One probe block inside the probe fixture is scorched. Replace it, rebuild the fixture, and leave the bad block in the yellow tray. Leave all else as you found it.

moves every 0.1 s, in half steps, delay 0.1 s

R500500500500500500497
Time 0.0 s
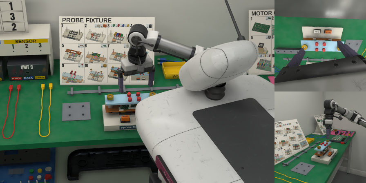C536 R508758605500600500407500464110e591725583

R503500502500506500500e504488493
R506500506500518500493e509468482
R509500508500528500500e511464478
R511500509500532500488e510476483
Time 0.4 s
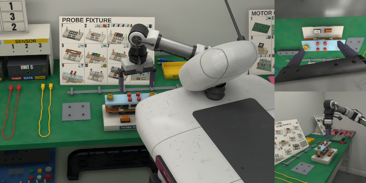C536 R509758606500600500404500472106e592722581

R513500510500534500500
R513500510500536500496
R513500510500536500500
R513502510500536500496
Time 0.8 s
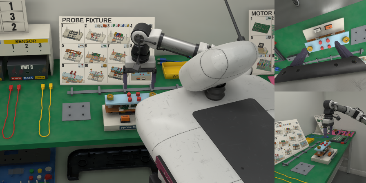C536 R511758608501600500400501498094e594718578

R513502510500536500500
R513502510500536500495
R513500510500536500500
R513500510500534500496
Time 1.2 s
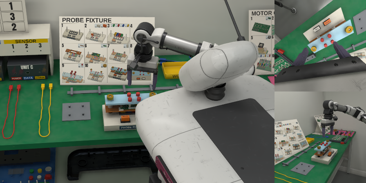C536 R514758610500600500403501525085e596716576

R513502510500534500500
R514504508500536500496
R514504508500536500500e509502496
R513502510500536500495
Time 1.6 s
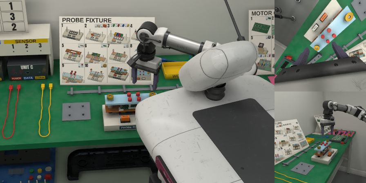C536 R517759612500600499413501549077e597714574

R512504512500536500500
R513504510500534500496e508502495
R514504508500534500500e508508498
R513506510500536500496
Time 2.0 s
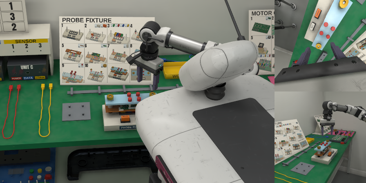C536 R520759614500600499429501570068e599715573

R511508509500536500500
R511508509500536500496e507502497
R511508509500536500500e507508500
R512508512500534500495e505504499
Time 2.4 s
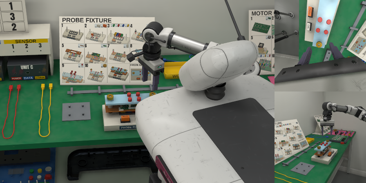C536 R522761616500600499450501587060e600715572

R513508510501534498500
R511508509501536498497e505502496
R509508508500534500500e507510500
R509506508500528500500e505506499
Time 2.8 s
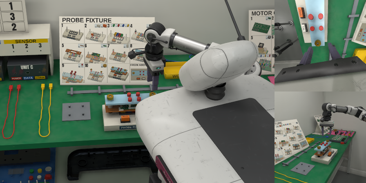C536 R525763618500600499475501597052e601715572

R507502504500520500500
hold
hold
R500500500500500500497
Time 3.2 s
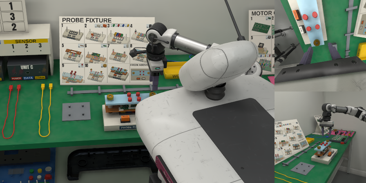C536 R526763619500600499486501599052e602716572

R500506496
R499512490500500500489
R498520485502502501500
R498526485502504501492
R498524487
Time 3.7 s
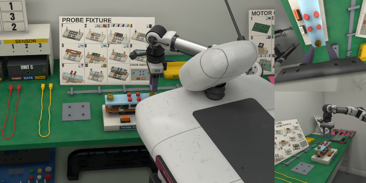C536 R525766617500600500487500599041e603717571

R499518495500502500500
hold
hold
hold
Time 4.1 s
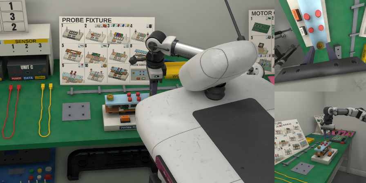C536 R525770615500600500489500599038e604718571

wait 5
R500506500500500500503
R500512500500500500497
R501518498
R501522498498500499496
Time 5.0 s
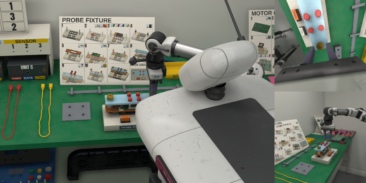C536 R525771615500600500489500599038e604718571

R500518500498500499506
R497514501500500500514
hold
hold
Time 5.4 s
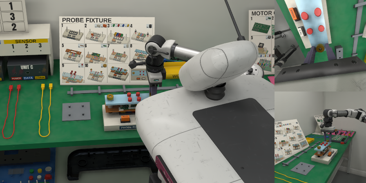C536 R525775615500600499489501599034e604720572

hold
R500500500500500500490
hold
hold
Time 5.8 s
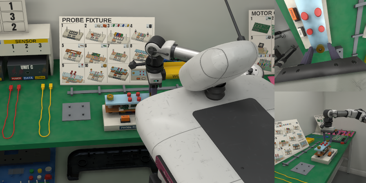C536 R525775615500600500489500599048e604720572

hold
R500500500500500500497
R500500500500500500497
R500500500500500500497
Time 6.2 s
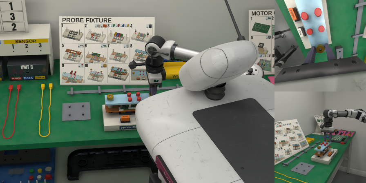C536 R525775615500600500489500599032e604720572

R500500500500500500497
R500500500500500500497
R500500500500500500497
R501500498500500500497
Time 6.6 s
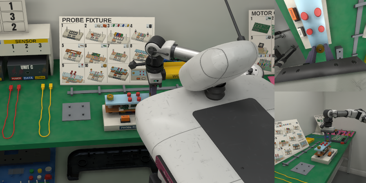C536 R525775615500600500489500599027e604720572

hold
hold
R500500500500500500497
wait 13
R500500500500494500500
R500500500500480500500
R500500500500470500500
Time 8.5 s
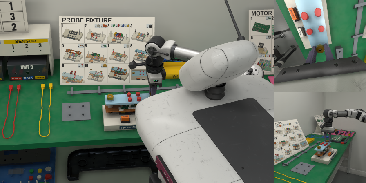C536 R525775615500600500488500599026e604720572

R500500500500468500500
R500500500500470500500
R500500500500470500500
R500500500500468500500
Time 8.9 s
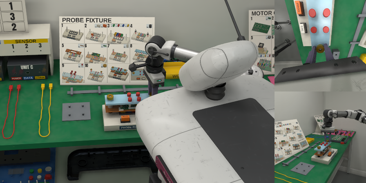C536 R525775615500600500466500594026e605723573

R500500500500468500500
R500500500500468500500
R500500500500468500500
R500500500500470500500
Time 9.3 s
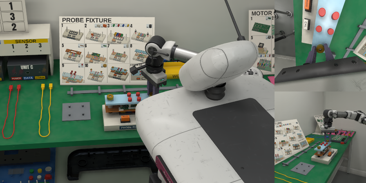C536 R525775615500600500445500584026e605725573

R500500500500470500500
R500500500500468500500
R500500500500468500500
R500500500500470500500
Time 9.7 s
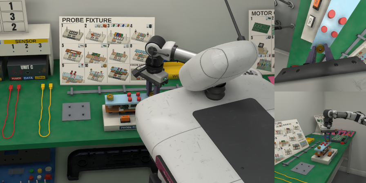C536 R525775615500600500427500569026e605727574

R500500500500470500500
R500500500500468500500
R500500500500468500500
R500500500500476500500
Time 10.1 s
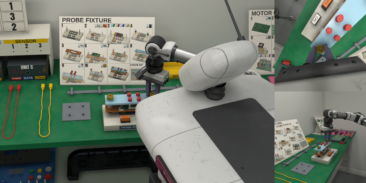C536 R525775615500600500413500550026e605729575

hold
hold
hold
R500500500500486500500
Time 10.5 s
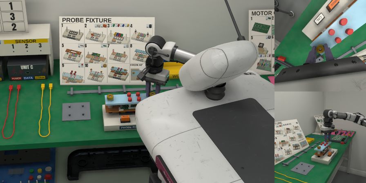C536 R525775615500600500409500540026e605730575

R500500500500462500500
R500500500500444500500
R500500500500438500500
R500500500500438500500
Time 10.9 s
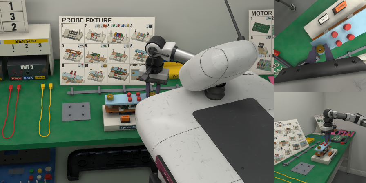C536 R525775615500600500402500517026e605732576

R500500500500438500500
R500500500500436500500
R500500500500436500500
R500500500500438500500
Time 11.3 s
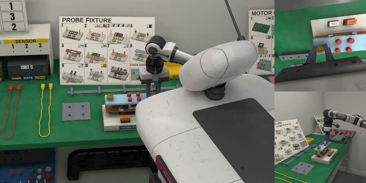C536 R525775615500600500404500471026e605736577

R500500500500452500500
R500500500500476500500
hold
hold
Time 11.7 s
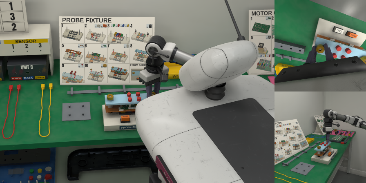C536 R525775615500600500419500441026e604738578

R500500500500500500500
hold
R500498500e502486497
Re501480494
R500500500e499504502
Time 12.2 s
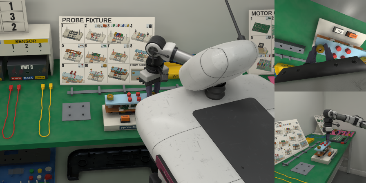C536 R525775615500600500420500440026e605737577

hold
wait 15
R500500500500500500515
hold
hold
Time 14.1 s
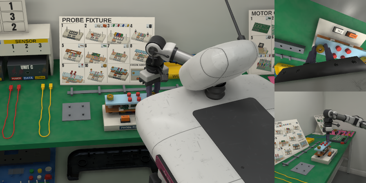C536 R525775615500600500420500440026e605738578

hold
hold
hold
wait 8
R500500500500512500500
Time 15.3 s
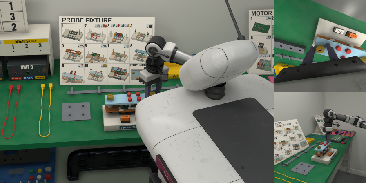C536 R525775615500600500420500440041e605738578

R500500500500536500500
R500500500500554500500
R500500500500562500500
R500500500500562500500
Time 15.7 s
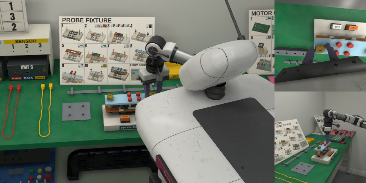C536 R525775615501600500406500466041e605736577

R500500500500562500500
R500500500500562500500
R499500502500562500500
R499500502500562500500
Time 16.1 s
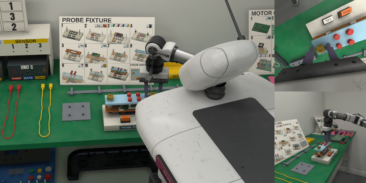C536 R525775615501600500401501512041e605733576

R500500500500562500500
R500500500502562501500
R500500500502562501500
R501500498500562500500
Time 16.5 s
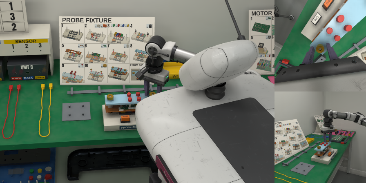C536 R525775616500600500416500555041e605729575

R500500500500562500500
R500500500500562500500
R500498500500562500500
R500500500500562500500
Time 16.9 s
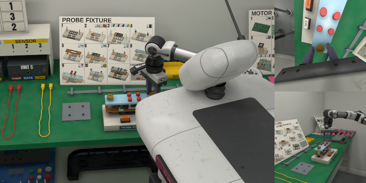C536 R525775615500600500450500587041e605725574

R500500500500562500500
R500500500500562500500
R500500500502562501500
R500500500500562500500
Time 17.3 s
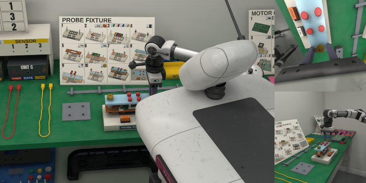C536 R525775616500600500494500600041e604721572

R500500500500562500500
R500500500500562500500
R500500500500562500500
R500500500500562500500
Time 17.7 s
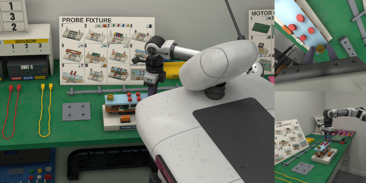C536 R525775615500600500540500592041e604716571

R500500500502562501500
R501500498502562501500
R500500500500500500500
hold
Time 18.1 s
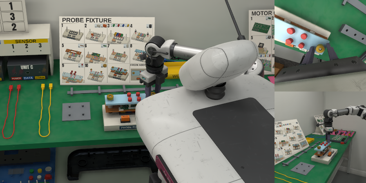C536 R525775615500600500573500568041e603711568

hold
hold
hold
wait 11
Re503516507
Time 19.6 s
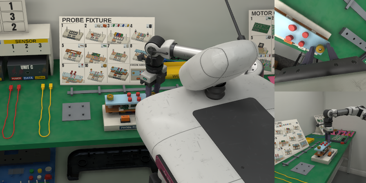C536 R525775615500600500564500577041e603713569

Re510546518
Re512570526
Re508578529
Re504580528
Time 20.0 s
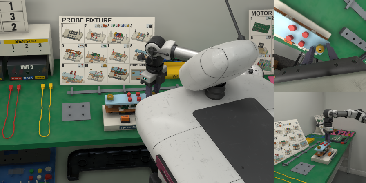C536 R525775616500600500564500577041e604721572

Re498578527
Re492578525
Re488578523
Re481578524
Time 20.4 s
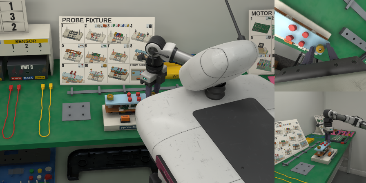C536 R525775615500600500564500577041e604738578

Re477576523
hold
Re489526507
hold
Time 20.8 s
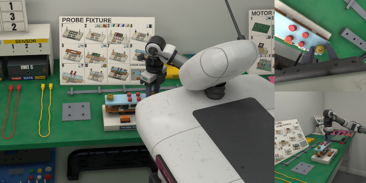C536 R525775616500600500564500577041e601752582

hold
hold
hold
R500500500500510500500
R500500500500526500500
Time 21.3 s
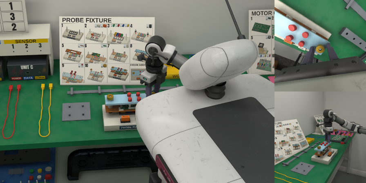C536 R525775615500600500564500577041e600754582

R500500500500540500500
R500500500500534500500
R500500500500516500500
R500500500500504500500
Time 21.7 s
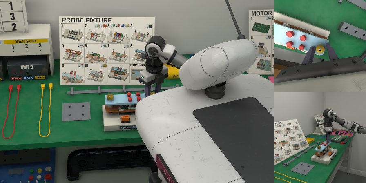C536 R525775616500600500580500560041e600753582

hold
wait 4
R500500500500500500497
hold
hold
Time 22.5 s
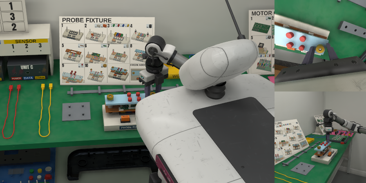C536 R525775616500600500581500559041e600753582

hold
R500500500500500500497
hold
R500500500500500500497
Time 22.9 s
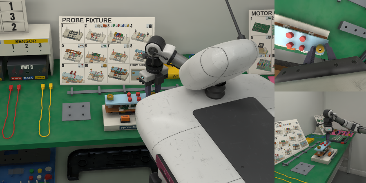C536 R525775616500600500581500559035e600753582

hold
R500500500500500500497
hold
R500500500500500500497
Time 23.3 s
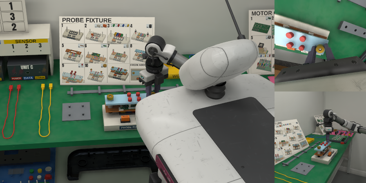C536 R525775616500600500581500559029e600753582

hold
R500500500500500500497
hold
hold
hold
R500500500500500500497
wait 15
R500500500500482500500
R500500500500450500500
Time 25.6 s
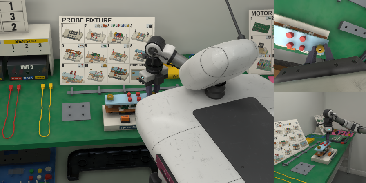C536 R525775615500600500580500560026e600753582

R500500500500428500500
R500500500500420500500
R500500500500420500500
R501500498500420500500
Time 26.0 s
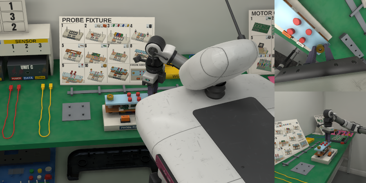C536 R525775615500600500539500592026e600754582

R501500498500420500500
R500500500500420500500
R500500500498418499500
R500500500498418499500
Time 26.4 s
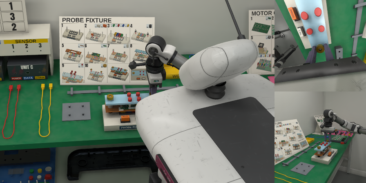C536 R525775615500600500481500598026e600755582

R500500500500420500500
R500500500500420500500
R500500500500420500500
R500500500500420500500
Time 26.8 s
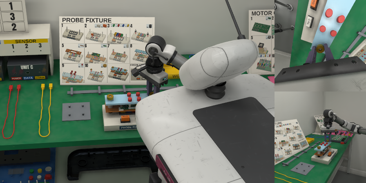C536 R525775615500600500429500570026e600755582

R500500500500420500500
R500500500500420500500
R500500500500420500500
R500500500498418499500
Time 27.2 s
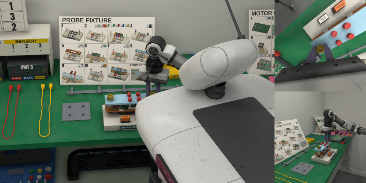C536 R525775615500600500402500518026e600756582

R500500500498418499500
R500500500500420500500
R500500500500420500500
R500500500500438500500
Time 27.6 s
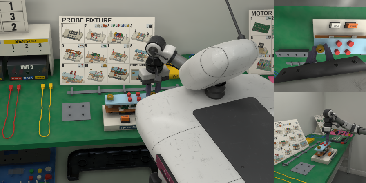C536 R525775615500600500409500459026e599756583

R500500500500470500500
R500500500500492500500
hold
hold
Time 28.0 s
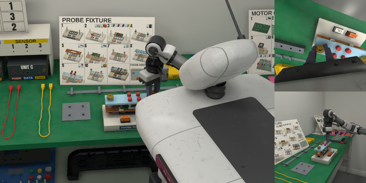C536 R525775615501600500419500441026e599756583

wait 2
R500498500e504486498
Re507482497
R500500500e500502500
Re496508502
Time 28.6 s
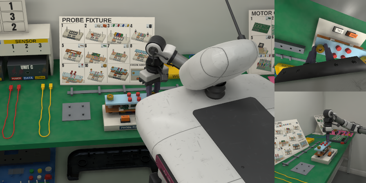C536 R525775615500600500419500441026e600754582

hold
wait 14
R500500500500500500515
hold
hold
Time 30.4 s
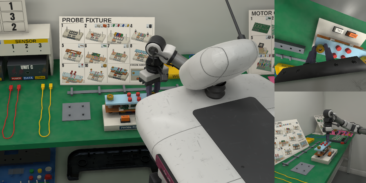C536 R525775615500600500419500441026e600755582

hold
hold
hold
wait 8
R500500500500512500500
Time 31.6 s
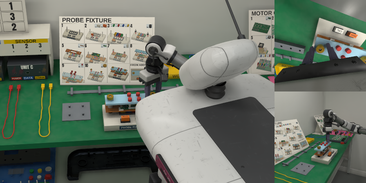C536 R525775615500600500419500441041e600755582

R500500500500536500500
R500500500500554500500
R500500500500562500500
R500500500500564500500
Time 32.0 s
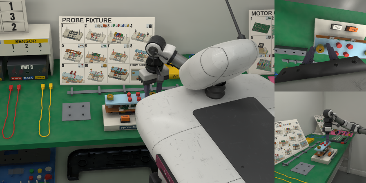C536 R525775615500600500408500461041e600754582

R500500500500562500500
R500500500500562500500
R500500500500562500500
R500500500500562500500
